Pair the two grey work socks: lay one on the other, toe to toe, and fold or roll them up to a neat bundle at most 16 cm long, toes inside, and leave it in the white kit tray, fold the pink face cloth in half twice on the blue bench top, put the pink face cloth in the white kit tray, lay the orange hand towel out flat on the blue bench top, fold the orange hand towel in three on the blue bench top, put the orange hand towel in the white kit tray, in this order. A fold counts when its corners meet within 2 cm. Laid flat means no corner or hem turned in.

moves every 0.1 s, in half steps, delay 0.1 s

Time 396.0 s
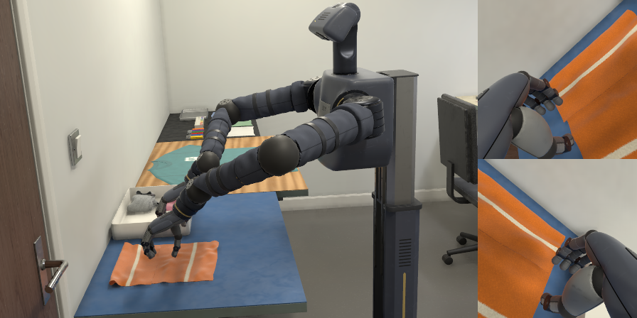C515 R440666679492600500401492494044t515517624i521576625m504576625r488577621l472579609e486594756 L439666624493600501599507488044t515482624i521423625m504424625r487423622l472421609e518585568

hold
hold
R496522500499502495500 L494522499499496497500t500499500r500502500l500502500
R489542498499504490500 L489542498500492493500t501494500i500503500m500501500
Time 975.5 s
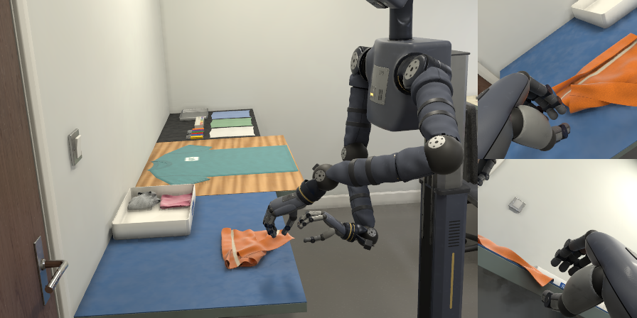C515 R544686694405530488470405501037t515521624i521573626m504572626r488573622l472574609e598638755 L520659634486597519598517487012t515467624i521440625m504439626r488440622l473437609e616594582

Re504500498 L498500492502502501500
hold
hold
hold
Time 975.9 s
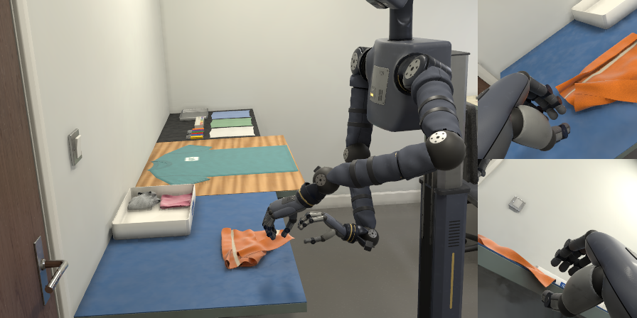C515 R544687693405530489469405501037t515521624i521573626m504572626r488573622l472574609e599639753 L519659632486597520597518485012t515467624i521440625m504439626r488440622l473437609e616591580

hold
hold
R500502500
hold
R500500500
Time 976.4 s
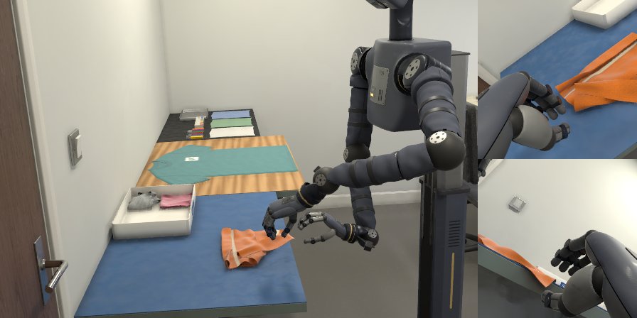C515 R544687693405530489470405501037t515521624i521573626m504572626r488573622l472574609e599639753 L519659632486597520597517485012t515467624i521440625m504439626r488440622l473437609e616591580

hold
hold
R492502502498492499500
R483502506496484495500
R476504509494478494500
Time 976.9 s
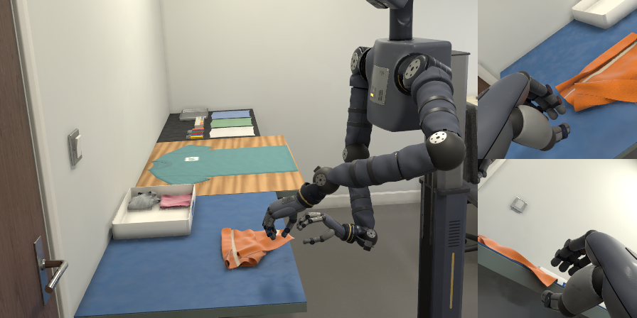C515 R542687693407531483468405501037t515521624i521573626m504572626r488573622l472574609e597639757 L520659631486597520597518485012t515467624i521440625m504439626r488440622l473437609e616591580

R473504510493476496500
R470502503495482497500
R469500493497492498500
R467498490
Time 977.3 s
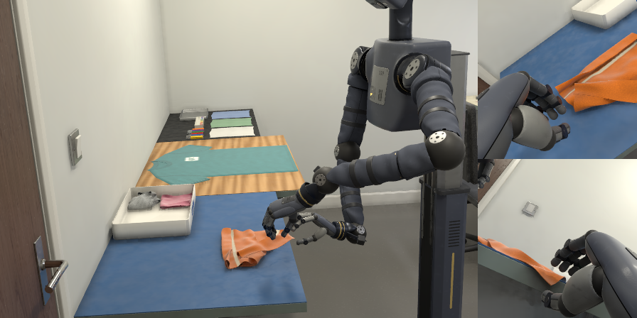C515 R536688693410533470466406500037t515521624i521573626m504572626r488573622l472574609e591638762 L519659632486597520597517485012t515467624i521440625m504439626r488440622l473437609e616591580

R471496490500498500500
R481488493
R492480498
R499486502
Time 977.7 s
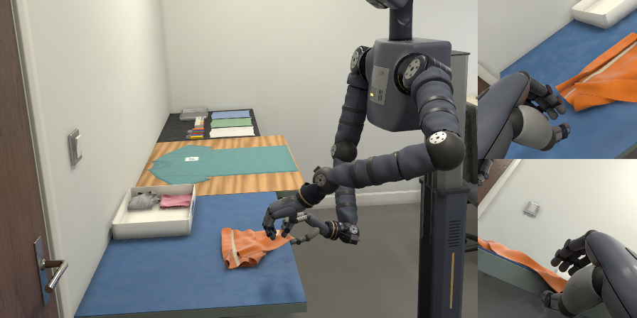C515 R532685691411533470465406500037t515521624i521573626m504572626r488573622l472574609e589637763 L519659632486597520597517485012t515467624i521440625m504439626r488440622l473437609e616591580

hold
hold
Rt500506500i500495500m500495500r500496500l500496500
Ri500494500m500494500r500495500l500495500
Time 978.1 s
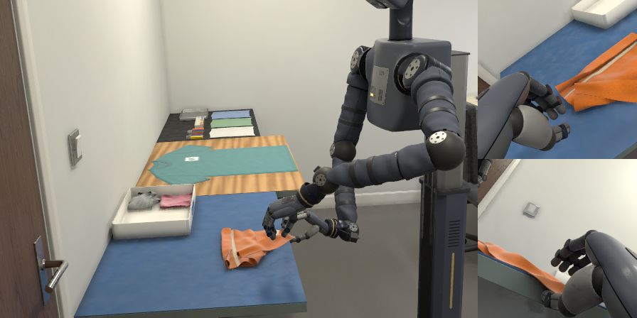C515 R532685691411533470466406500035t515522625i521572626m504571626r488572622l472574609e588637763 L519659631486597520597517485012t515467624i521440625m504439626r488440622l473437609e616591580

Rt500506500i500494500r500495500l500495500
Rt500505500i500494500m500494500r500495500l500495500
Rt500505500i500494500m500494500r500495500l500495500
R500500500t500505500i500494500m500494500r500495500l500495500
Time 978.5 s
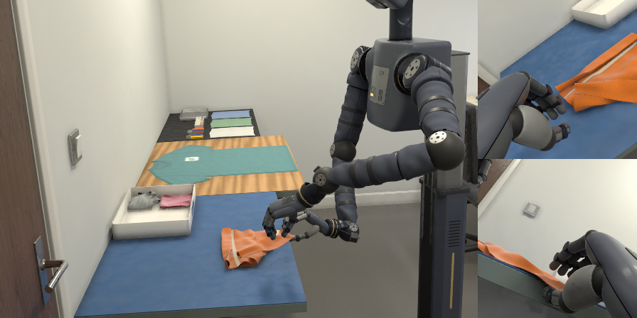C515 R532685692411533470465406500021t515527625i521564626m504563626r488565622l472567609e589637763 L519659632486597520597518485012t515467624i521440625m504439626r488440622l473437609e616591580

Rt500506500i500493500m500494500r500495500l500495500
Rt500507500i500493500m500494500r500495500l500495500
Rt500508499i500493499m500494499r500495500l500495500
Rt500509499i500493499m500494499r500495500l500495500
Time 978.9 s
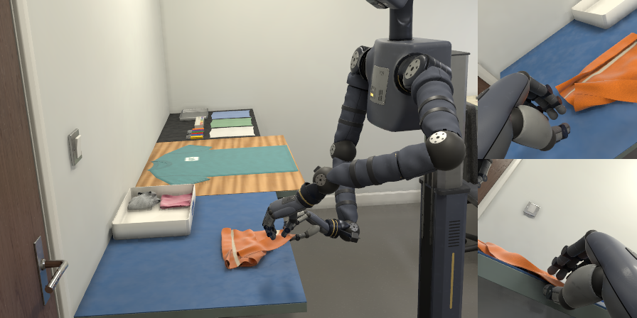C515 R532685692411533470465406500010t515530626i521555626m504556626r488559622l472561609e589637763 L520659632486597520597518485012t515467624i521440625m504439626r488440622l473437609e616591580

Rt500510499i500494500m500494500r500495500l500494500
Ri500495500r500495500l500494500
Rt500510499i500495499m500495500r500495500l500494500
R496498500t499511499m500495500r500495500l501494500
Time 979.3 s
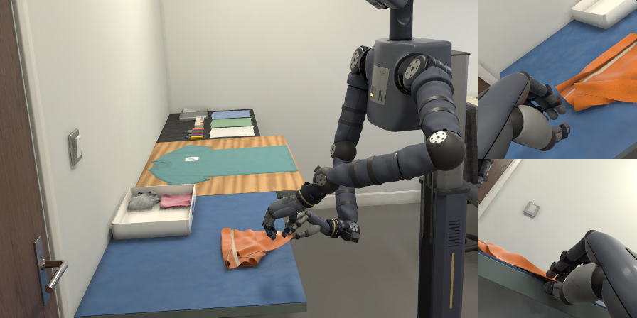C515 R533685691411533470465406500001t516534626i521549625m504551626r488553622l472554609e589637763 L520659632486597520597518485012t515467624i521440625m504439626r488440622l473437609e616591580

Rt499512498r500495500l501495500
Rt500513498i499499500m500498499r500495500
Rt501516495i499495498m500495497
Rt501522492i499491496m500494496
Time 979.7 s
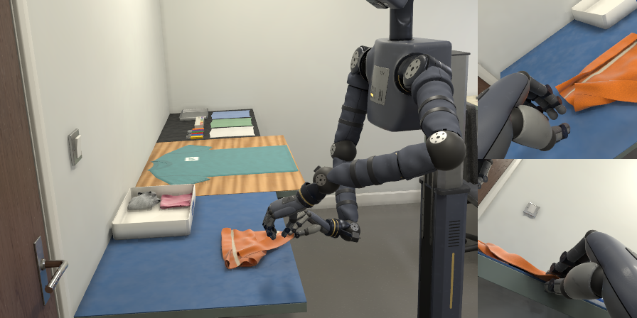C515 R533685691411533470465406500000t515535627i521549625m504550627r487549623l473549609e589637763 L520659632486597520597518485012t515467624i521440625m504439626r488440622l473437609e616591580

Rt502529490i499488495m500491496
hold
R496502502
hold
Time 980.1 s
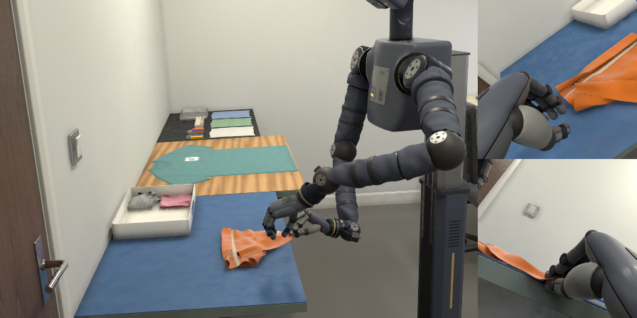C515 R533684691411533470466406500000t514537627i523547624m502549627r487548622l473549609e589637763 L520659632486597520597518485012t515467624i521440625m504439626r488440622l473437609e616591580

R496504502m502493496
hold
R499504502
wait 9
R496482502500500493500 L500492496506498497500t500508500i500491500m500492500r500491500l500492500
R495460501499500486500 L503484490515496495500t500514500i500486500m500487500r500485500l500486500
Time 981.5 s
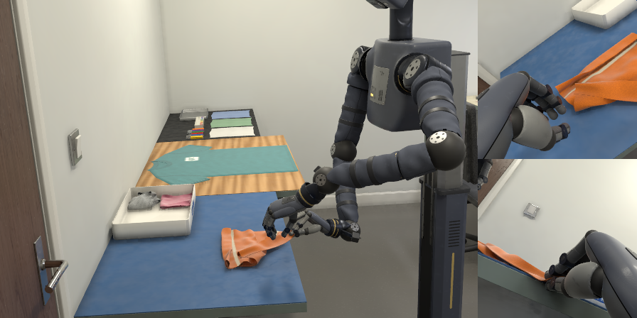C515 R533684691411533470465406500000t514538626i523547625m503549626r488548622l473549609e588637766 L520659632486597521597517485012t515467624i521440625m504439626r488440622l473437609e616591580

R490444501500500484500t503526491 L504478489520496493500m500487500l500488500
R489436498501498482500t503523493i497492497 L505476491523496493500l500493500
R482424494500496479500t502518495i497494498m501495498 L508472491527494493500m500497500
R475414492501494478500t502516495i497495498 L508468491532494493500
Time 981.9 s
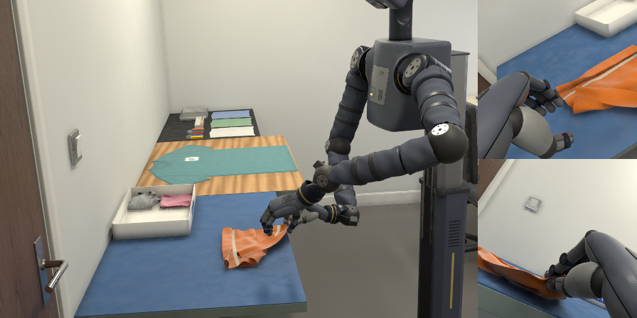C515 R531672691416546469452412499000t513539626i523548625m503549626r488547622l473549609e584635779 L521654630490593535599514491039t515480624i521426625m504426626r488425622l473424609e617584577

R468406491503494474500e464474546 L508462491534494494500
R463400488503494474500e459472534 L510460492535494495500
R461398487503492474500e457474521 L509460493538494494500
R463398488505492475500e453474512 L510462494538494494500
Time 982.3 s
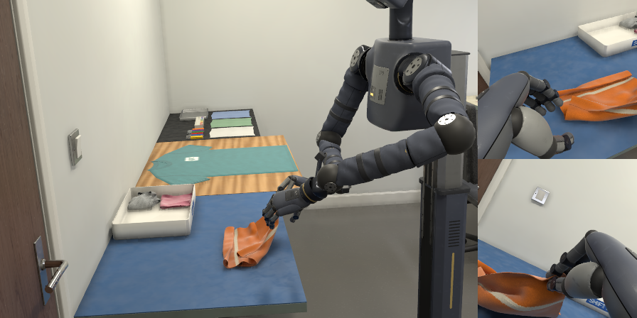C515 R524652689429562467436423494000t512539626i521549625m503549627r488547622l473549609e576629787 L523645629491581557599511499040t515481624i521426625m504425626r488425622l473423609e622580576

R465398489504492477500e449470500 L508462498535494495500
R465400489504494477500e447468492 L508464498533494496500
R467406492505494480500e446466485 L507466500532494498500
R472410493505494484500e446466482 L505470503529494498500
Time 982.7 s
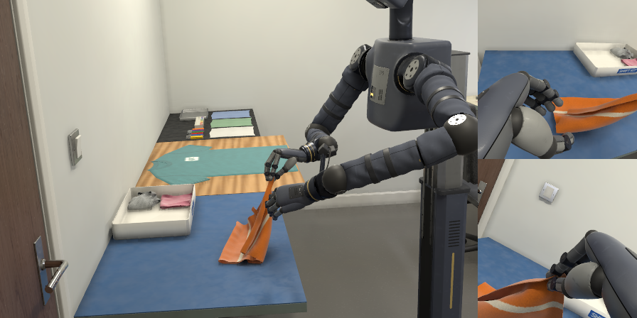C515 R516630686443575466424436488000t512539626i521549625m503549627r488547622l473549609e564622786 L525636629491564576600507506040t515481624i521426625m504425626r488425622l473423609e626581576

R474414494506496485500e446462478 L504474505524494498500
R473414495506496485500e446458473 L504476505522496499500
R473412495505496487500t504517495i499493497e447456471 L504476505523496500500e518520506
R473412495505496487500t503516496e449452468 L504476505523494500500e520528509
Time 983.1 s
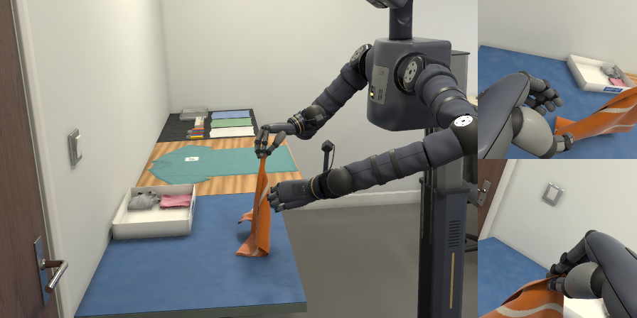C515 R511611685453582468418446482000t512539626i521549625m503549627r488547622l473549609e552613780 L525630630488549586599505511040t515481624i521426625m504425626r488425622l473423609e630584577

R474412497505496487500e450446466 L506476506523494500500e520526509
R474414497505496487500i500494498e453444466 L505476507522494501500e519526511
R473414495505498487500e456440465 L505476507522496499500e519528511
R473414495505498487500 L505478507522496499500e518528513
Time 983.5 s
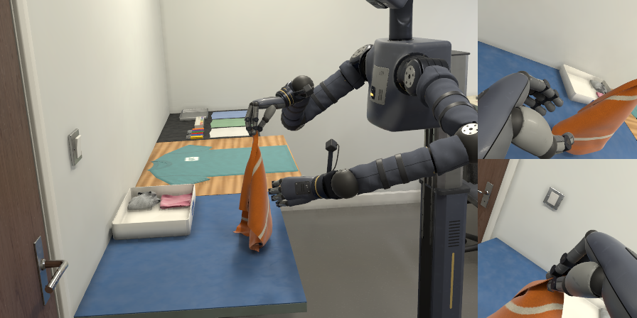C515 R506594684461587470414454478000t512538626i521548625m503549627r488547622l473549609e544605775 L526624631484536592599503516040t515481624i521426625m504425626r488425622l473423609e633588578

R476426498506496490500 L503480506519496499500e516524512
R483440497505496491500e472446484 L504484505516496500500
R489464498e482462494 L502490504
hold
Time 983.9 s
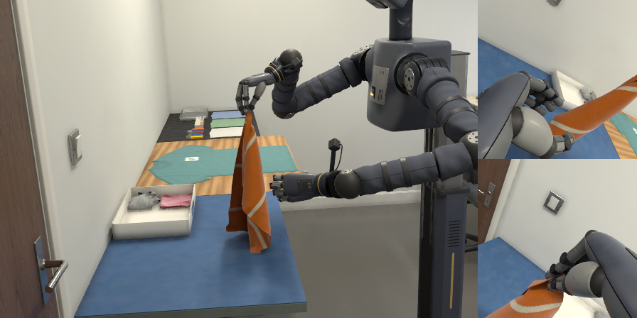C515 R501577683470591473411463474000t512539626i522548625m503550627r488547622l473549609e536590768 L527619632481521596598500520040t515481624i521426625m504425626r488425622l473423609e637593581

hold
L500500500
hold
hold
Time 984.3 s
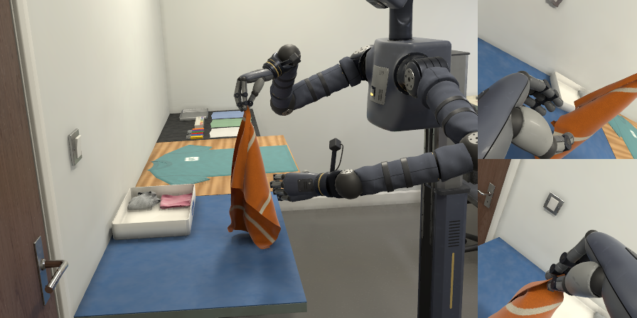C515 R500577683470591473411463474000t512539626i522548625m503550627r488547622l473549609e536590769 L527619633481521596598500520040t515481624i521426625m504425626r488425622l473423609e637593581

hold
hold
hold
hold
